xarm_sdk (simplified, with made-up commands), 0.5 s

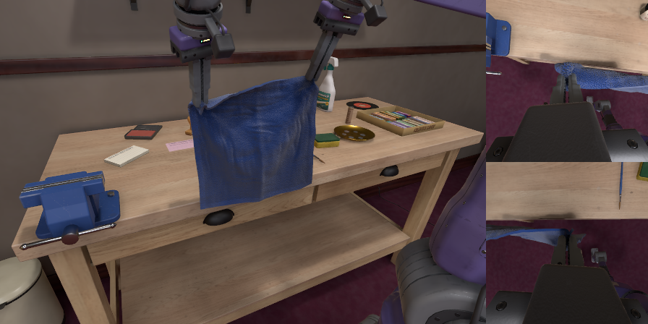R 331 74 1201, 35 5 -93, -24 -96 -14, 3. L 371 331 1171, 40 -14 -90, 3 -99 17, 4. Camera -99 538 1307, 74 -48 -47, -54 -84 1
right.set_servo_cartesian([330.8, 73.7, 1200.7, -171.4, -19.1, -16.8])
right.set_gripper_position(33)
left.set_servo_cartesian([370.7, 330.8, 1170.7, 169.5, -23.2, 5.7])
left.set_gripper_position(41)

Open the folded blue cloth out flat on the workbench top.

right.set_servo_cartesian([350.4, 71.2, 1123.7, -171.4, -19.0, -16.9])
right.set_gripper_position(12)
left.set_servo_cartesian([387.0, 328.7, 1097.3, 169.2, -23.0, 5.5])
left.set_gripper_position(52)
